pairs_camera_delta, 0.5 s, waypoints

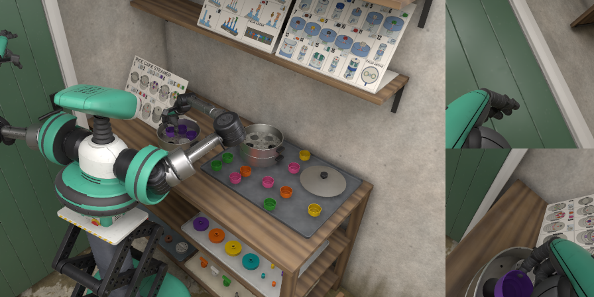R -230 -82 1804, 1 79 61, -73 -42 55, 27, tips 15 18 124, 15 74 125, 6 45 62, -10 42 56, -22 41 51. L -773 -366 1519, 9 0 100, 20 98 -1, 96, tips 15 12 123, 21 -106 124, 4 -106 125, -13 -107 122, -28 -104 102. Base. Camera 2052, 0 -78 -63

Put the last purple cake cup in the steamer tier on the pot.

R: position x=-13 y=+0 z=+8 rotation rx=+0.6 ry=+0.0 rz=+0.1 grip=-15 thumb thumb_x=+1 thumb_y=+14 thumb_z=-2 index index_x=+2 index_y=-15 index_z=-3 middle middle_x=+0 middle_y=+0 middle_z=+0 ring ring_x=+0 ring_y=+0 ring_z=+0 little little_x=+1 little_y=+0 little_z=+0 | L: position x=+0 y=+0 z=+0 | base forward=+0 left=+0 turn_left=+0.0
